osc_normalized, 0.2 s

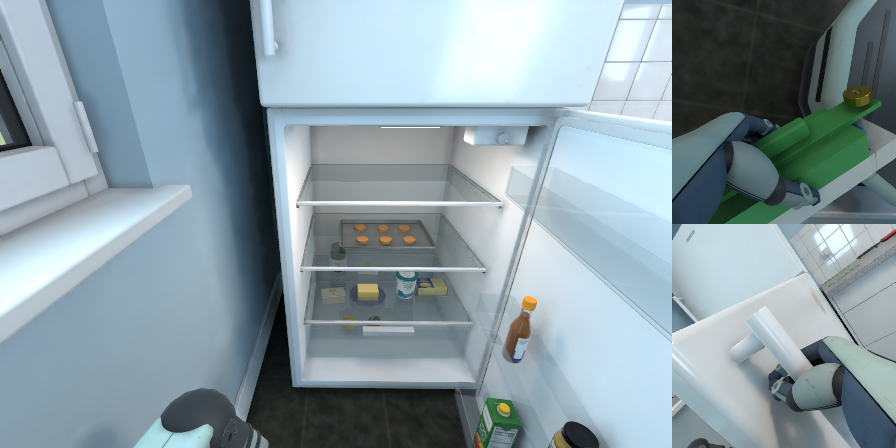R 193 -518 975, 25 97 -2, 97 -25 0, 0, tips 14 41 102, 18 48 106, 4 37 103, -11 41 102. L 324 143 321, -84 33 -44, -30 41 86, 62, tips 13 -5 106, 18 -82 106, 3 -77 106, -11 -77 103. Base. Head 0 25. Camera 146 -2 1133, 91 0 -42, 0 -100 0

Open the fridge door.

[0.000, 0.000, 0.000, 0.000, 0.000, 0.000, 1.00, 0.002, -0.011, 0.003, -0.002, 0.009, 0.006, -0.006, 0.007, 0.004, -0.003, 0.013, 0.001, 0.000, 0.000, 0.000, 0.000, 0.000, 0.000, -0.17, 0.000, 0.000, 0.000, 0.000, 0.000, 0.000, 0.000, 0.000, 0.000, 0.000, 0.000, 0.000, 0.000, 0.000, 0.000, 0.000, 0.000]
